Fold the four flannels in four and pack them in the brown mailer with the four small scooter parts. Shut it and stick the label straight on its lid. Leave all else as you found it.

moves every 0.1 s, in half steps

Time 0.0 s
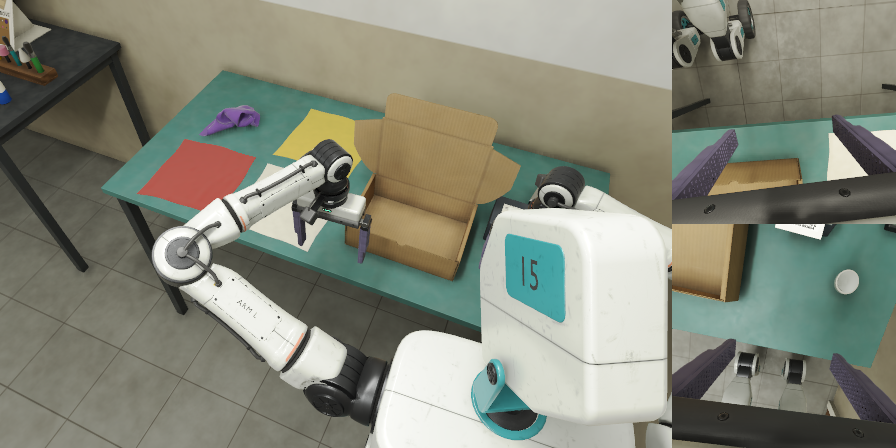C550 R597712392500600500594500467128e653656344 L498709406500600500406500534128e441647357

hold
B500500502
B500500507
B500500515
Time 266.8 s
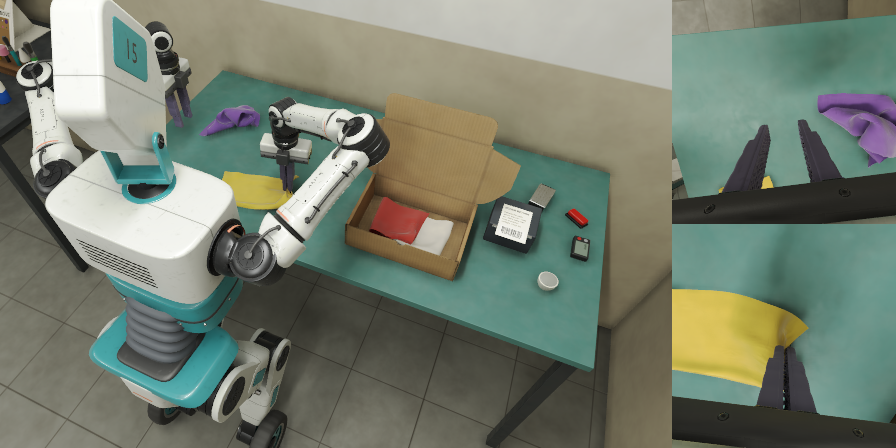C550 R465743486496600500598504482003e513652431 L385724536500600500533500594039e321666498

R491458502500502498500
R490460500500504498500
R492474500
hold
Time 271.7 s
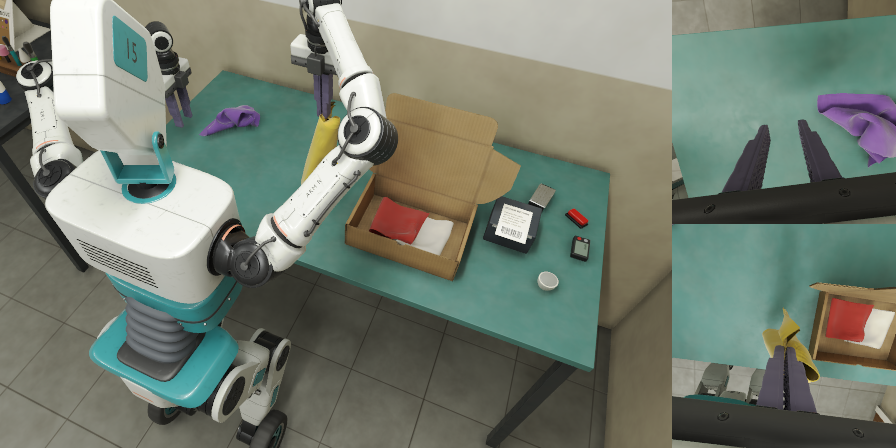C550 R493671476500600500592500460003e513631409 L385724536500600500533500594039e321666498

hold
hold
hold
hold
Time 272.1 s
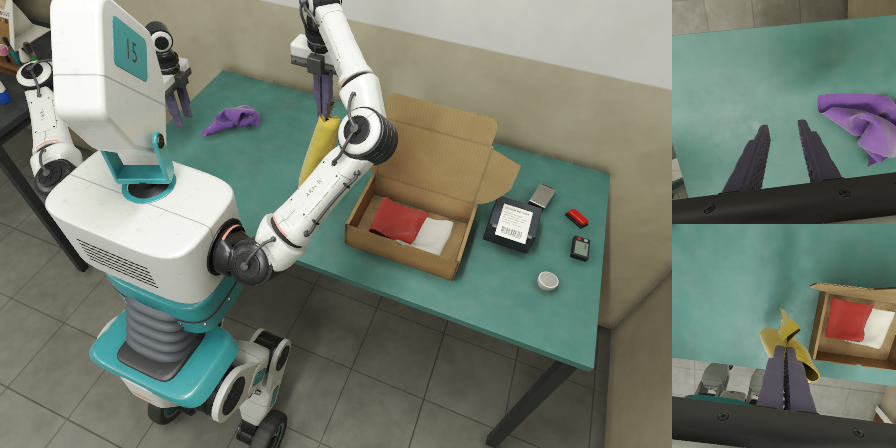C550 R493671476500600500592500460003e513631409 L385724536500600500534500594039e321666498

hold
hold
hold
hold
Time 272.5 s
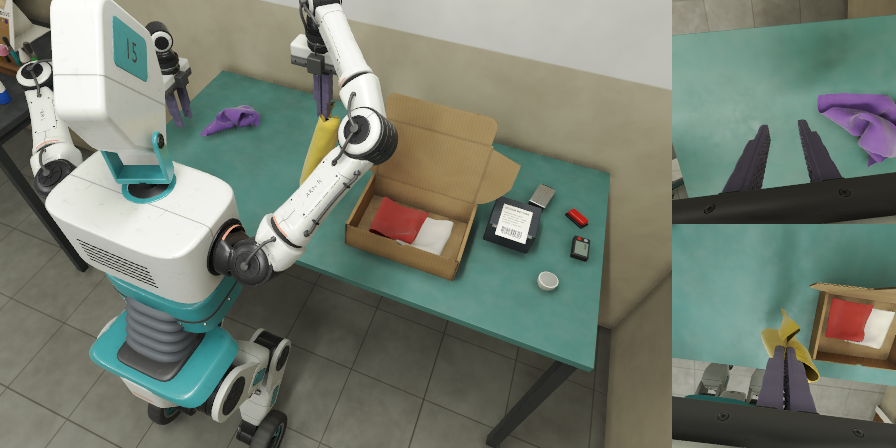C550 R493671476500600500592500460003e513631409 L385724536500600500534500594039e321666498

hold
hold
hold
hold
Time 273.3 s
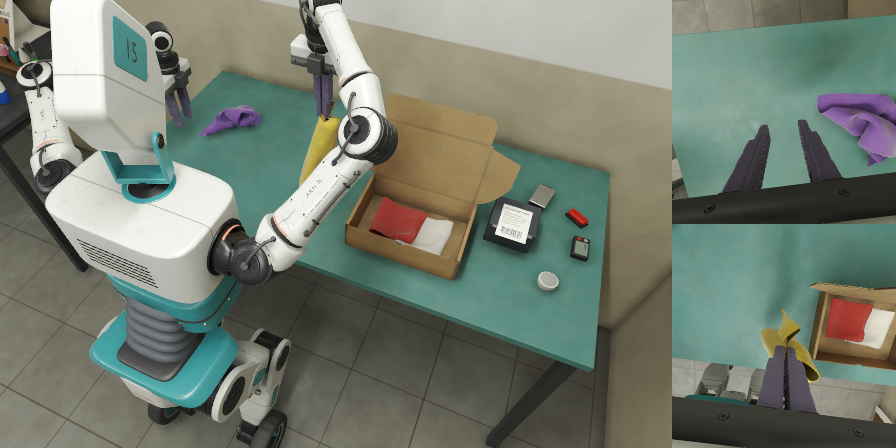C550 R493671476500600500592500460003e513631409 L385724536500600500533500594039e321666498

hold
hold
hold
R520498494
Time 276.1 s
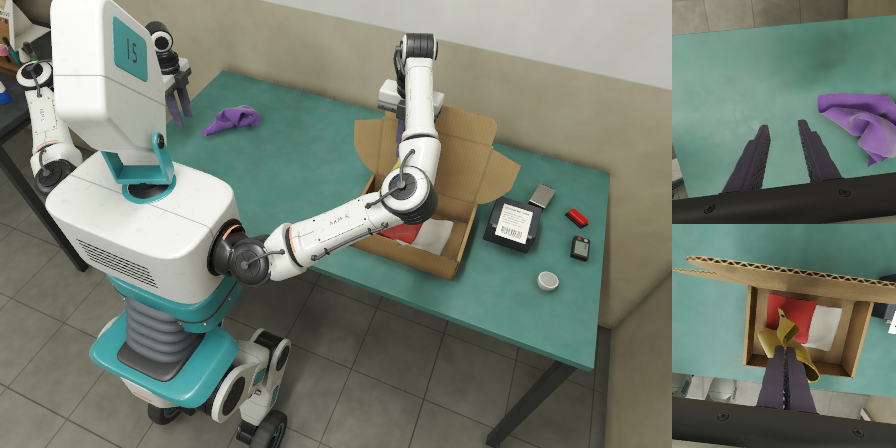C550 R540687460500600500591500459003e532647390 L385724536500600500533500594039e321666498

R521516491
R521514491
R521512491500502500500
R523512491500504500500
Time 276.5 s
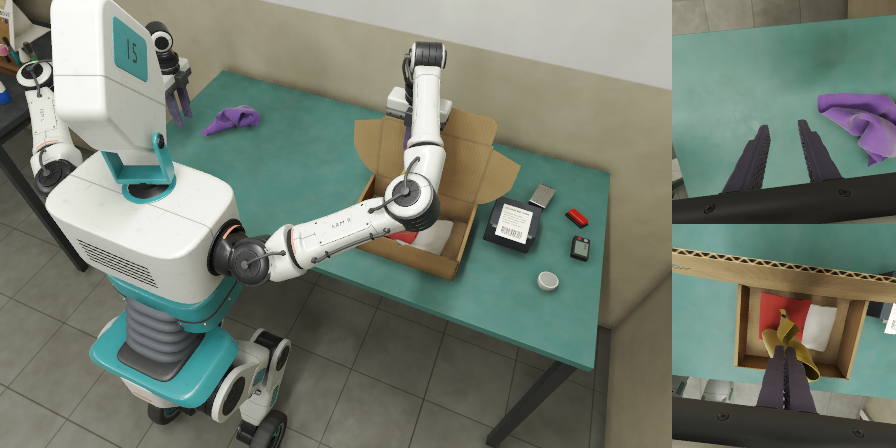C550 R544690458500600500591500458003e533649388 L385724536500600500533500594039e321666498

R525512490500504500500e502502490
R526512488500506500500
R525510490500506500500
R525510490500506500500
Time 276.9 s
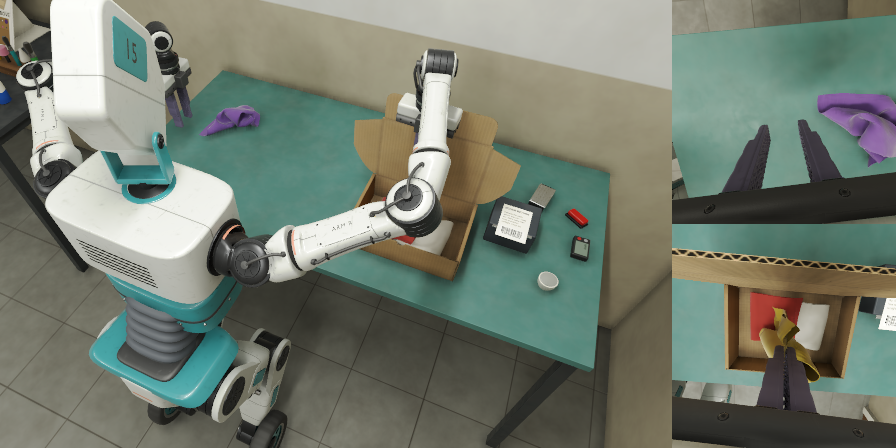C550 R550693455500600500589500455003e534650386 L385724536500600500533500594039e321666498

R528510488500506500500
R528510488500506498500
R526512488500506498500
R526512488498506500500
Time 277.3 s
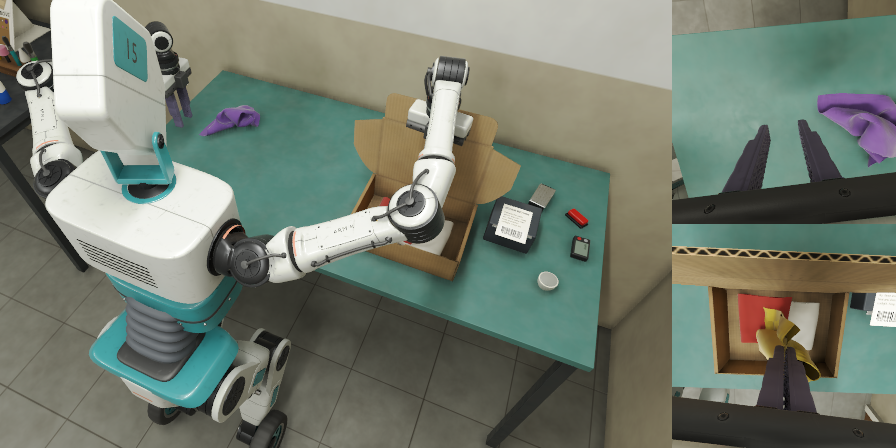C550 R555695452500600500587500451003e535653384 L385724536500600500533500594039e321666498

R526514488500506500500
R525514490500504500500
R525514490500504500500
R525516490500506500500
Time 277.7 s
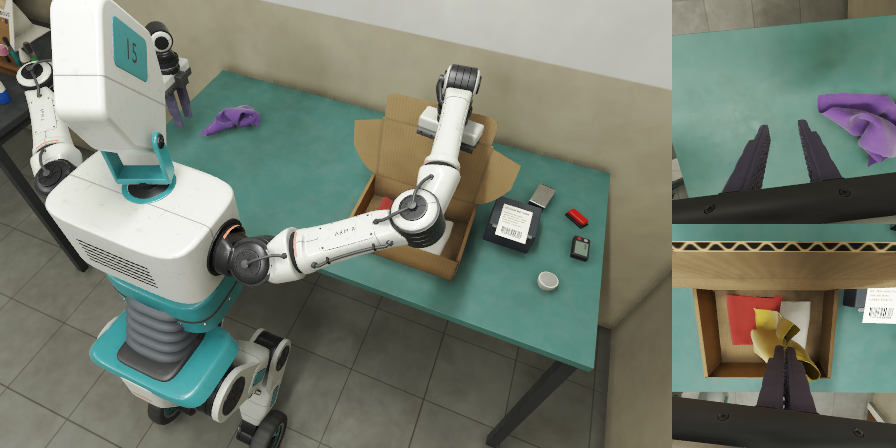C550 R561699450500600500585500448003e536654384 L385724536500600500533500594039e321666498

R523518489500506500500
R525518490500506500500
R525516490500506498500
R523518489500506498500
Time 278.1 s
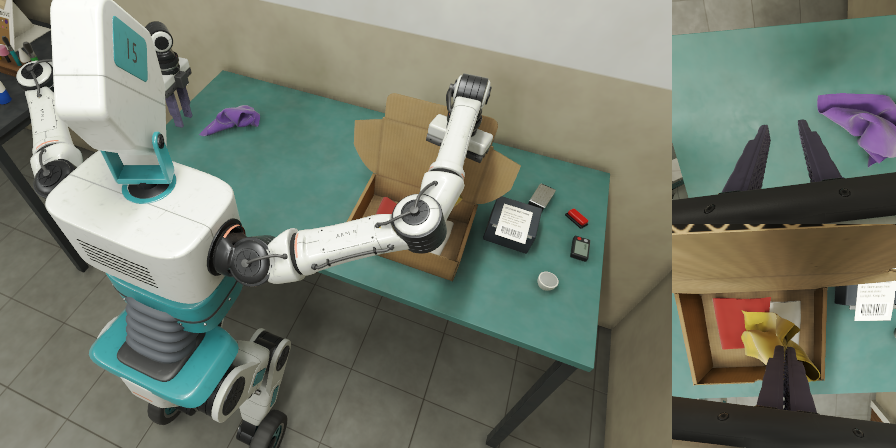C550 R566702448500600500583500444003e536657382 L385724536500600500533500594039e321666498

R523518489500506500500
R523520489
R523520489500504500500
R523520489500506500500
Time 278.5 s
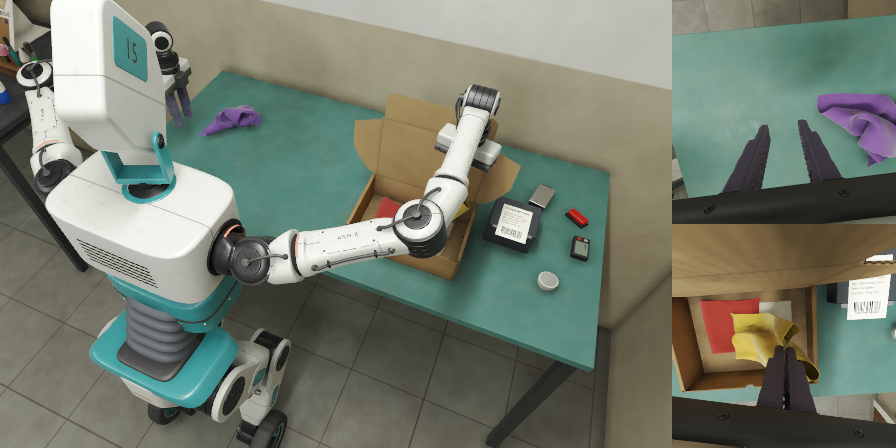C550 R571707445500600500581500441003e537659381 L385724536500600500533500594039e321666498

R523520489500506500500
R523522489500506498500e503502497
R523522489500506498500
R523522489500506500500
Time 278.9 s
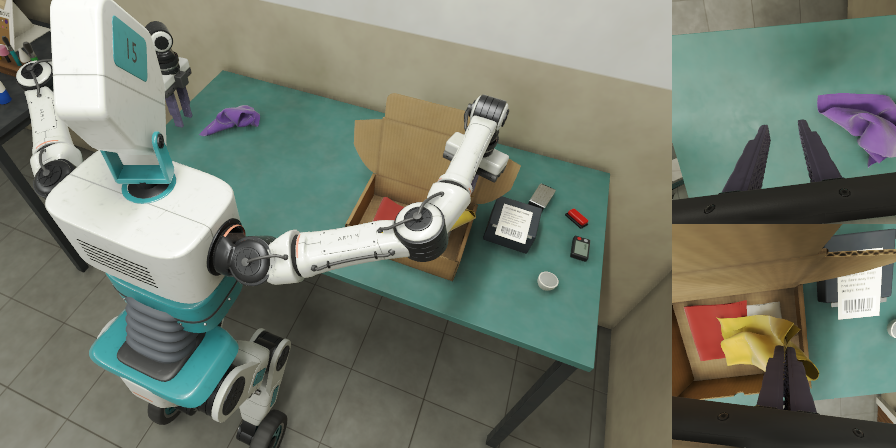C550 R577712443500600500578500437003e538660380 L385724536500600500533500594039e321666498

R523526489500506500500
R523524491500506500500
R521522491
R512514493500502500500
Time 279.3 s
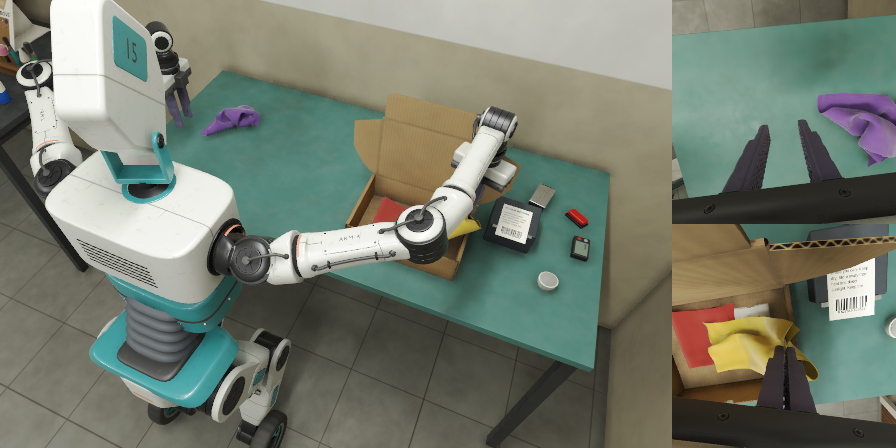C550 R581717441500600500576500435003e538662381 L385724536500600500533500594039e321666498

hold
R500500500
hold
R498498501
R484488506500498500500
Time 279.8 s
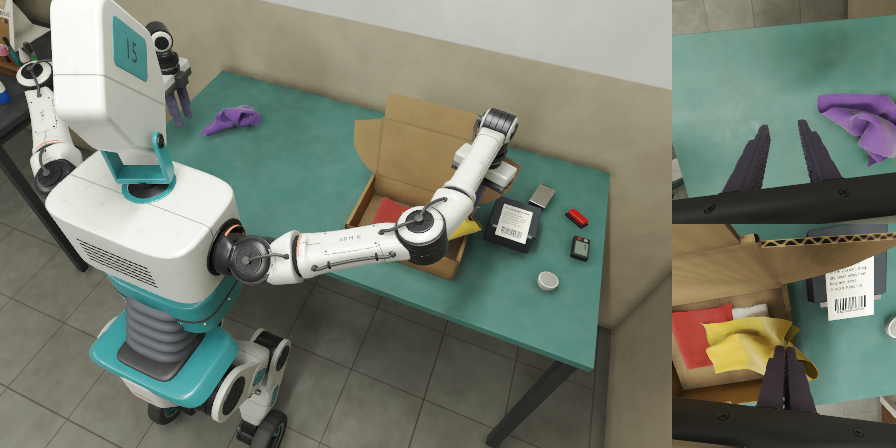C550 R581717441500600500576500435003e538662380 L385724536500600500533500594039e321666498

R471476511500494500500
R466470514500492500500
R464470514500490500500
R464470514500490500500
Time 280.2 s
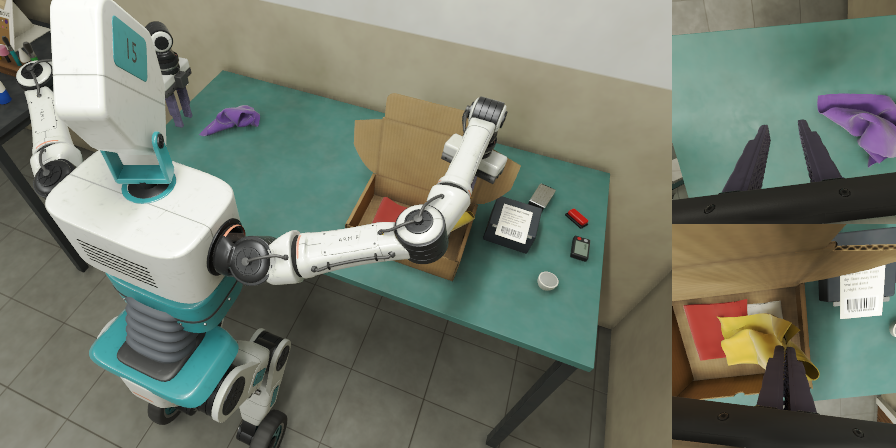C550 R574711444500600500579500439003e538661380 L385724536500600500533500594039e321666498

R464470514500492502500
R464470514500492502500
R464470514500492500500
R464468512500492500500
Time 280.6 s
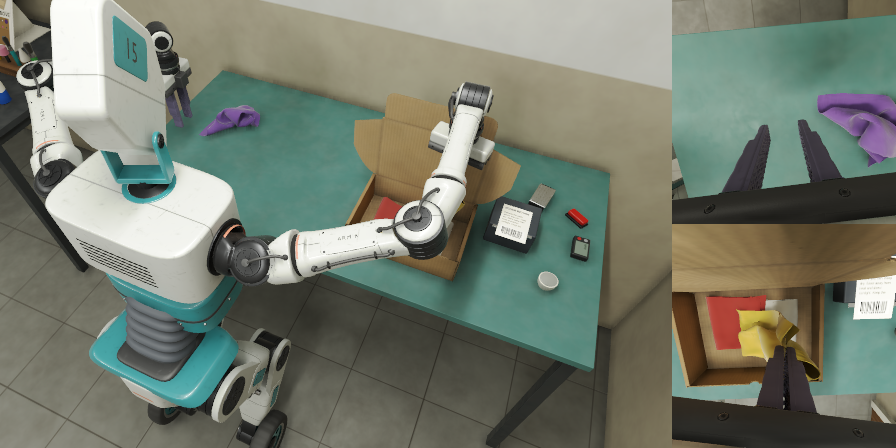C550 R566704447500600500583500444003e537658380 L385724536500600500533500594039e321666498

R466466512500492502500e492478506
R466466512500492502500
R466464512500492500500
R464466512500492500500
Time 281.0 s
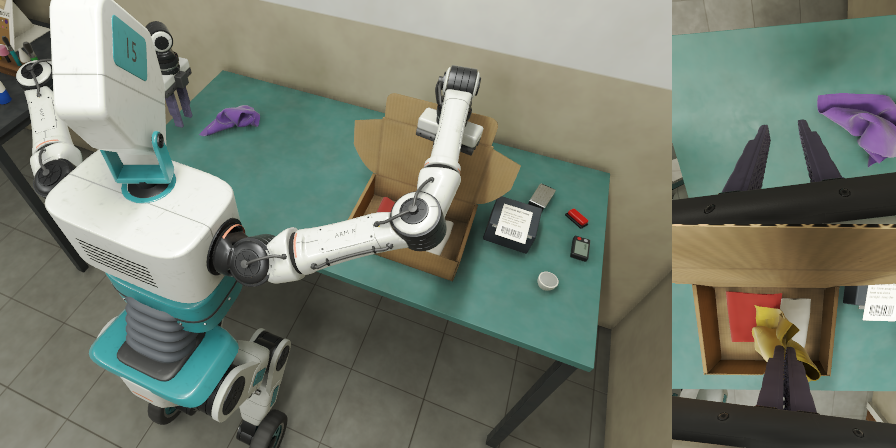C550 R559697449500600500586500449003e536654382 L385724536500600500533500594039e321665498

R464466512500492500500
R466466512500492500500
R464466512500492500500
R462468514500494502500
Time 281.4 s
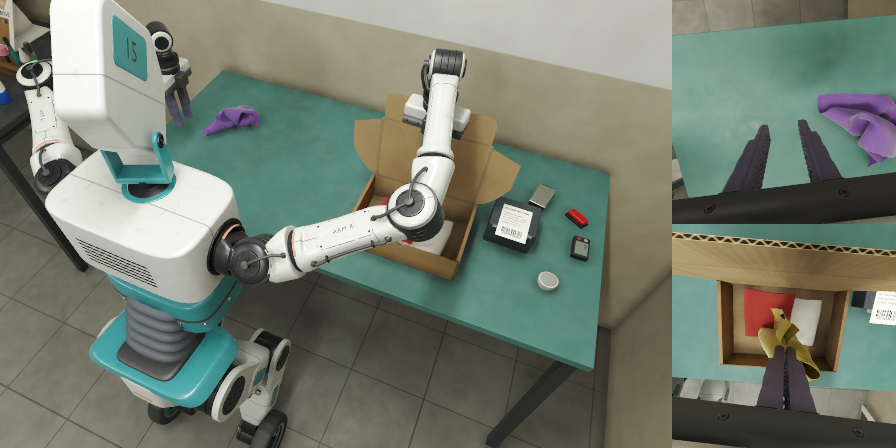C550 R551689452500600500589500455003e534650384 L385724536500600500533500594039e321665498

R461468515500496502500
R460468519
R458470519500498500500
R458470519500498500500e484474517
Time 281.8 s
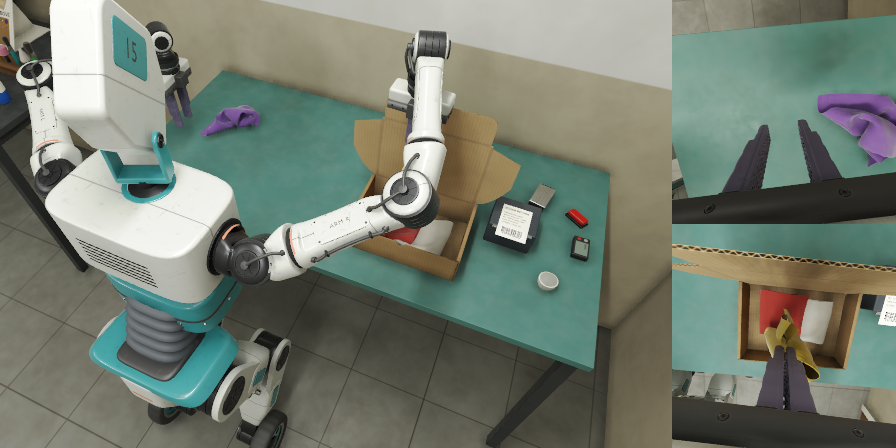C550 R542683456500600500590500457003e532646388 L385724536500600500533500594039e321665498

R458472519500496500500
R457474518
R457476518
R454478520500498500500
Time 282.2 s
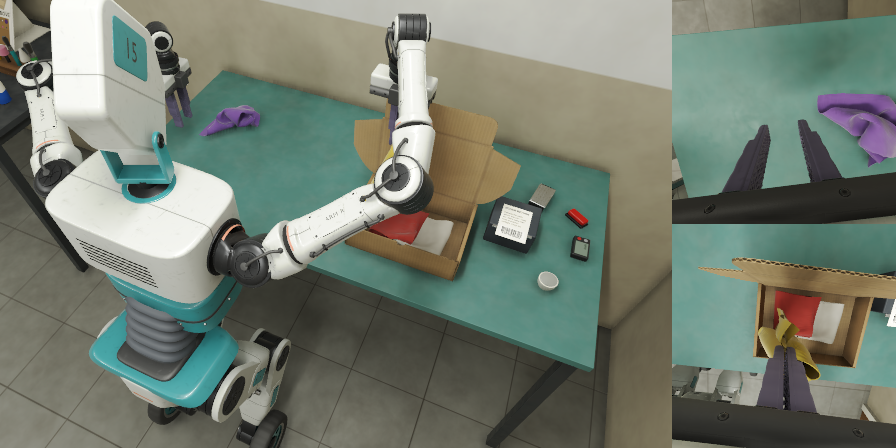C550 R533677460500600500591500458003e528642392 L385724536500600500533500594039e321665498

R452480519
R452482519
R452482519
R450484519500498502500e480480516
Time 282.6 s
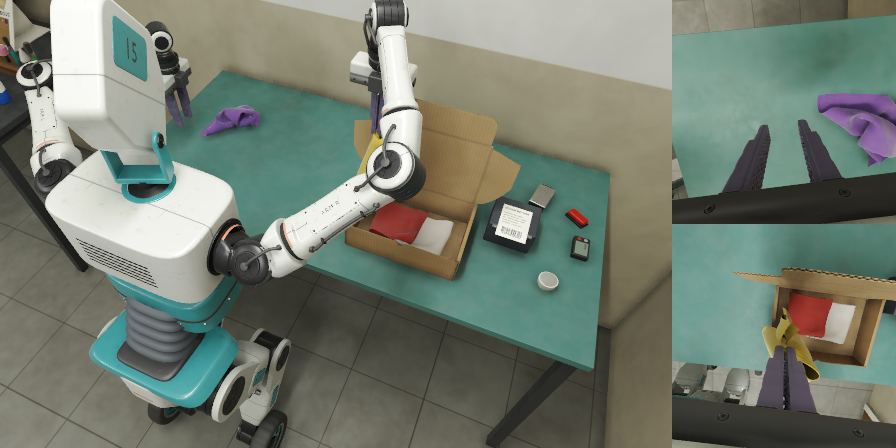C550 R522672464500600500591500459003e525638397 L385724536500600500533500594039e321665498

R448486519
R448490520502498500500
R446494520
R442498519500498500500
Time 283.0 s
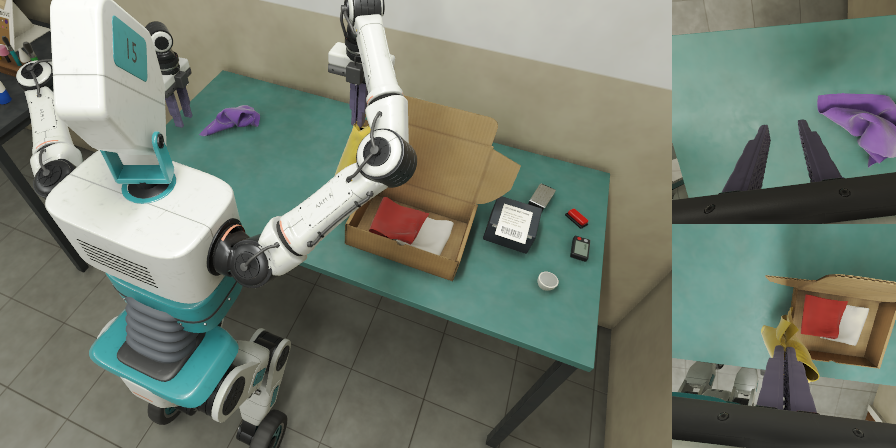C550 R511670468500600500592500460003e521634401 L385724536500600500533500594039e321666498

R438502520
R435504522500498500500e476484523
R431504521500496502500e474484523
R427506520e476486525
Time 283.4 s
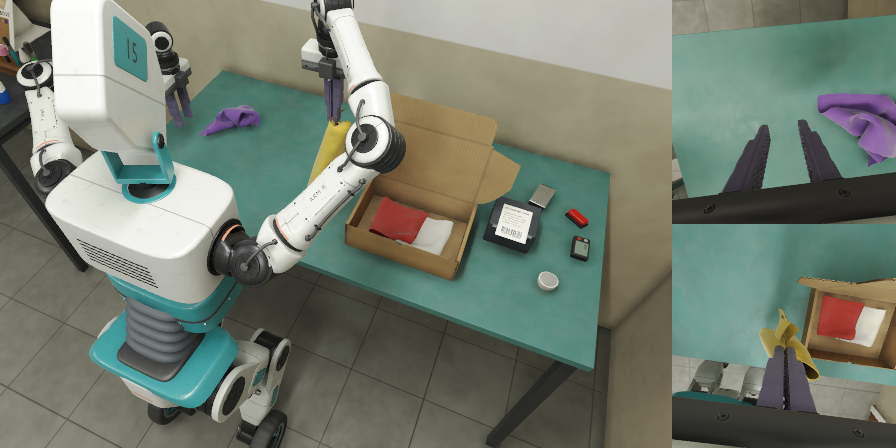C550 R496671473500600500592500462003e516631406 L385724536500600500533500594039e321666498

R426508519502496500500e475488527
R426508519e473488526
R426510519e468488529
R425510521500498502500e466490531
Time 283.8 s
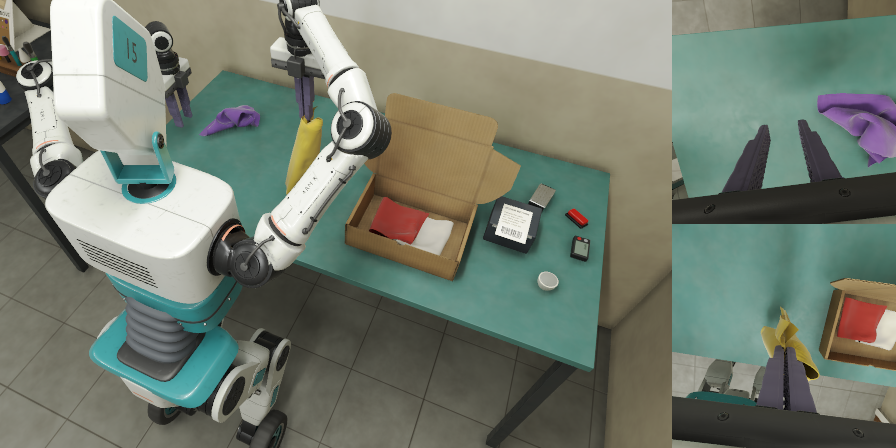C550 R480673477500600500593500463003e510629412 L385724536500600500533500594039e321666498

R427510520500496502500e466490531
R430510518
R432510517500496500500
R434510517
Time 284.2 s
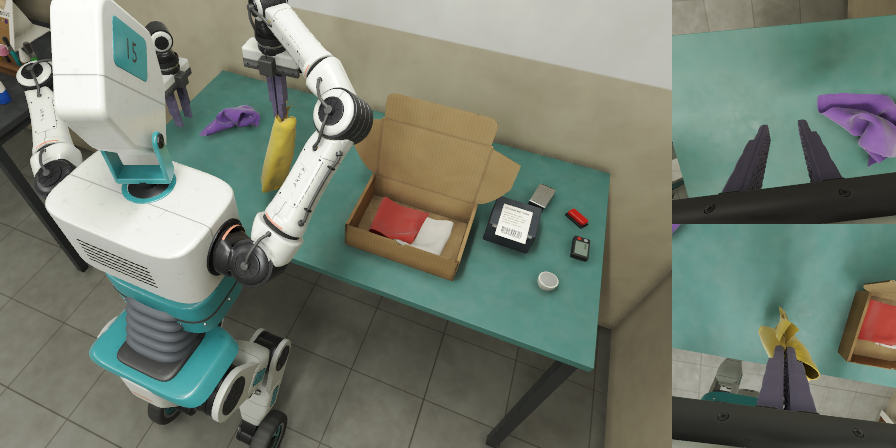C550 R465675481500600500594500466003e502627419 L385724536500600500533500594039e321666498

R438512518
R442512517501498502500
R446510518e464496522
R449510517
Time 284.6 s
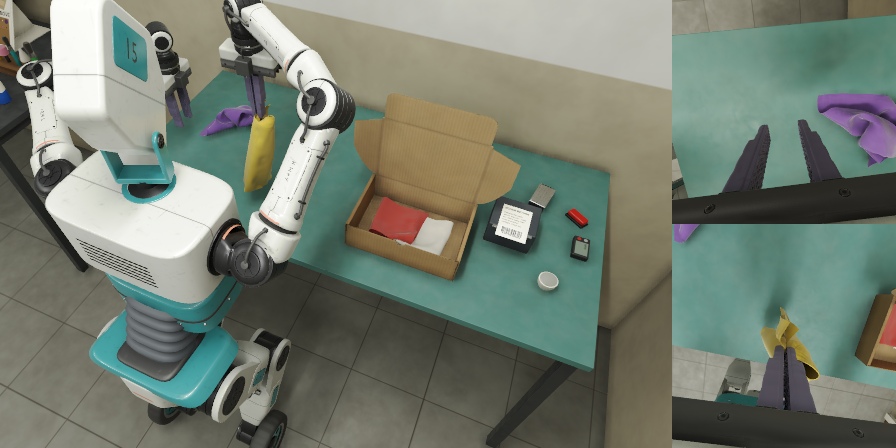C550 R452678485500600500594500467003e494626425 L385724536500600500533500594039e321666498

R449510517
R449510517
R451512515500500500500
R451512515
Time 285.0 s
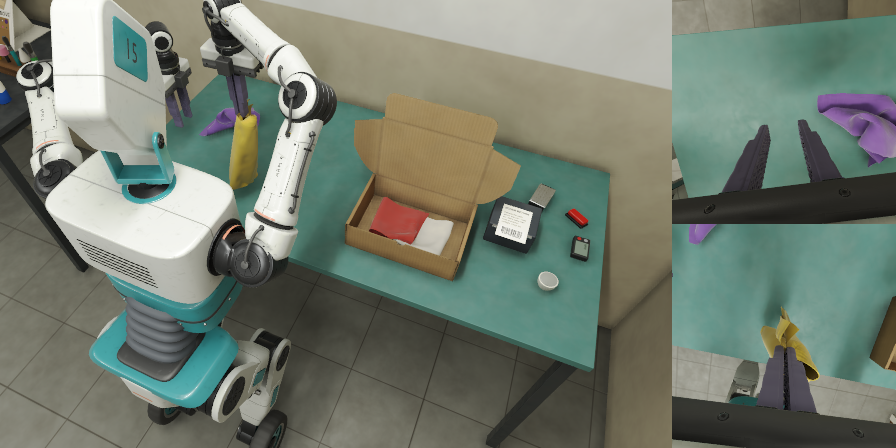C550 R440680488500600500594500467003e486627430 L385724536500600500533500594039e321666498

R453512516
R456512514
R456514514e461502515
R457514515
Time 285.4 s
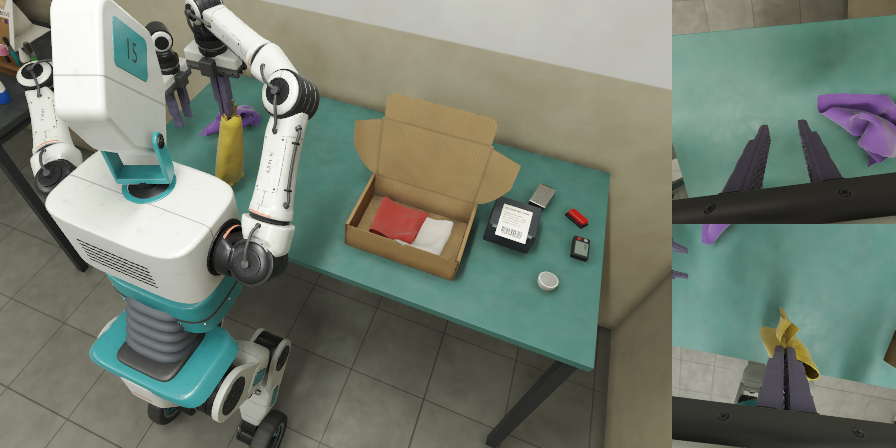C550 R430683491500600500594500467003e478628434 L385724536500600500533500594039e321666498

R459514515
R462514514
R462514512
R464514512
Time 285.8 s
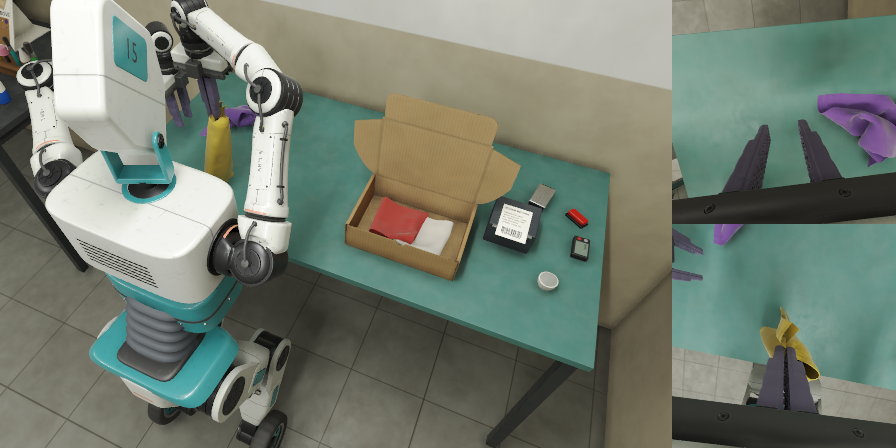C550 R422686494500600500594500467003e470630438 L385724536500600500533500594039e321666498

R469514511
R480510507
hold
hold
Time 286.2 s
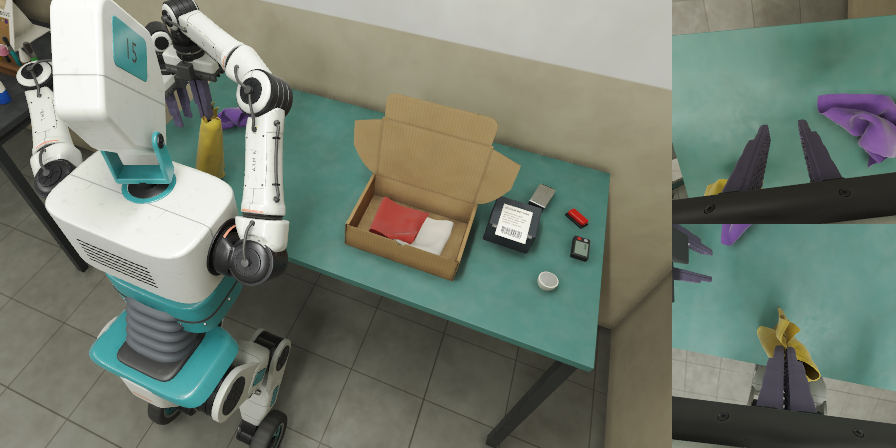C550 R417688496500600500594500467003e466632440 L385724536500600500534500594039e321666498

hold
hold
hold
hold
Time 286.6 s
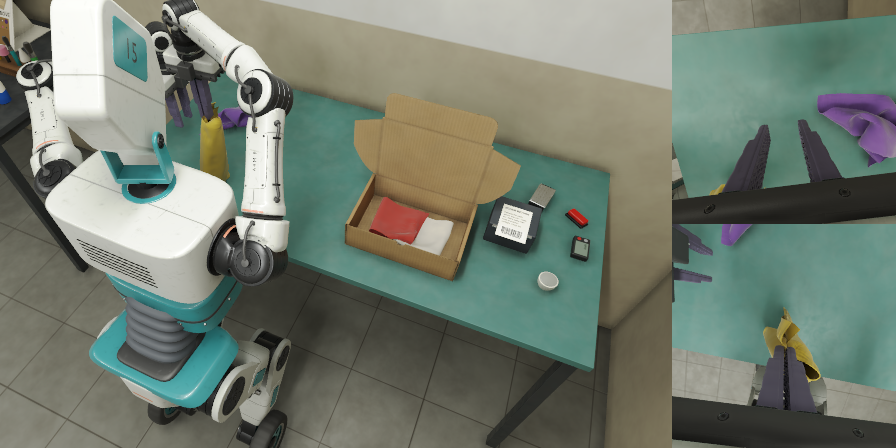C550 R417688496500600500594500467003e466632440 L385724536500600500533500594039e321666498

hold
R505512497
R511524496
R515526495
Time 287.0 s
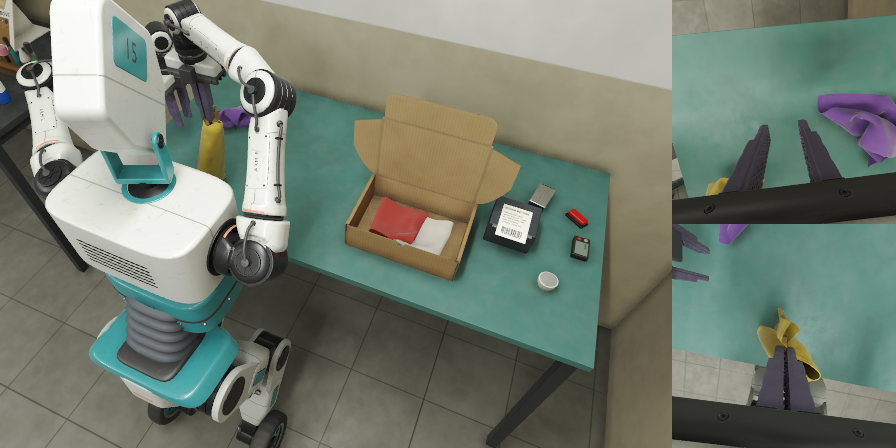C550 R418690495500600500594500467003e468632440 L385724536500600500533500594039e321666498

R516522494
R518516492
R522512493
R527508492e521492489
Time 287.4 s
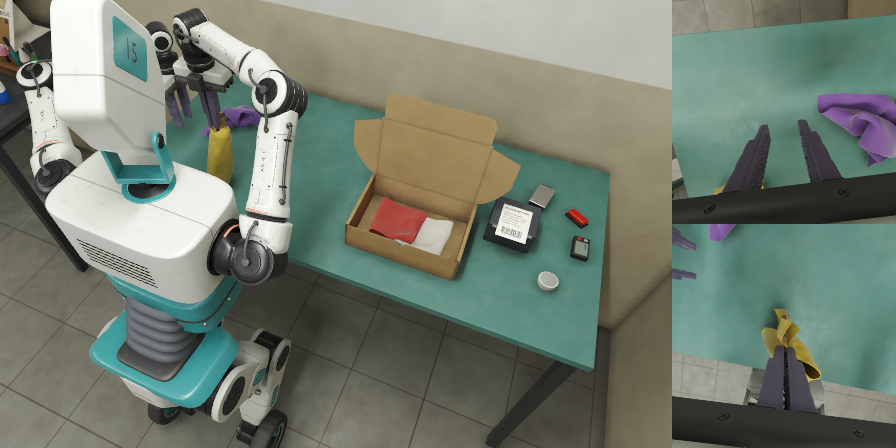C550 R422694494500600500594500467003e474632439 L385724536500600500533500594039e321666498

R527508490e524490487
R529506489
R534506488
R536506488
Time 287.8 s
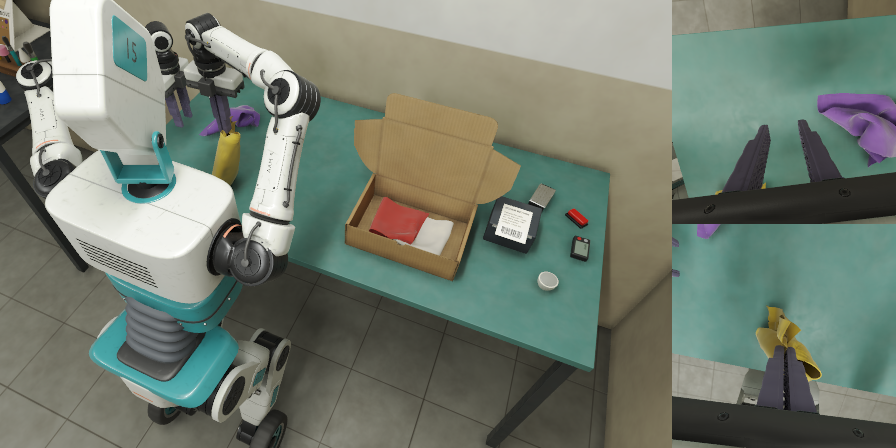C550 R429696491500600500594500467003e480631436 L385724536500600500533500594039e321665498

R534506488
R534506488
R534508488
R536510488
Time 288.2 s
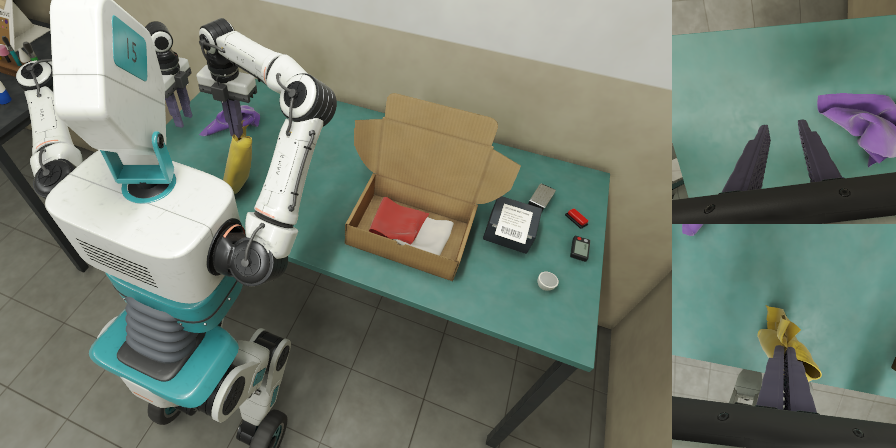C550 R437697489499600500594501467003e488631433 L385724536500600500533500594039e321666498

R536510488499500498500
R536512486
R536514486e529498480
R538514486e530498478
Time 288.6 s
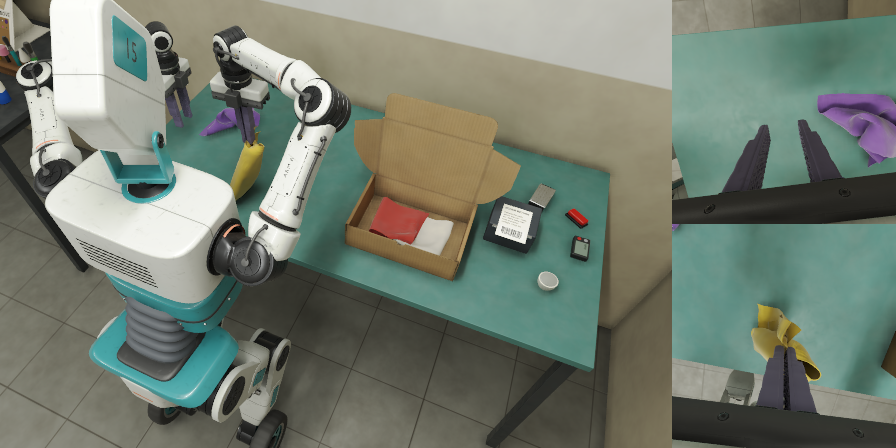C550 R445700486500600500594500467003e494631430 L385724536500600500533500594039e321665498

R538514486
R538516486
R536518488
R536518488
